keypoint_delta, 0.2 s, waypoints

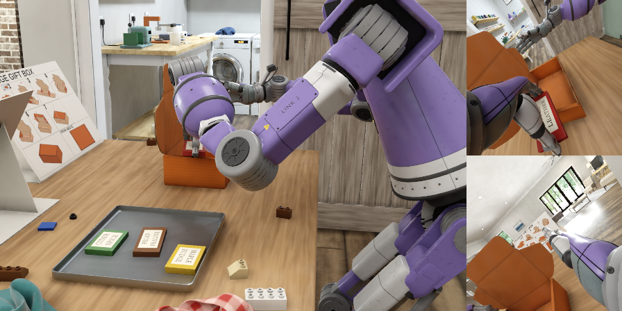R -49 296 1575, -54 20 -82, -84 -6 54, 29, tips 56 104 74, 27 143 96, 4 153 102, -18 145 97. L -88 353 1273, 1 100 1, 4 1 -100, 96, tips 14 14 122, 21 -108 123, 4 -108 124, -12 -108 121. Base. Camera 1248, 0 29 96, 100 -1 0

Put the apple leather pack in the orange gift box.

R500500501496500502504501497t500500500i500500500m500500500r500500500 L513503591484500506515499497t500480504i499512503m500505501r500504501 B500501500
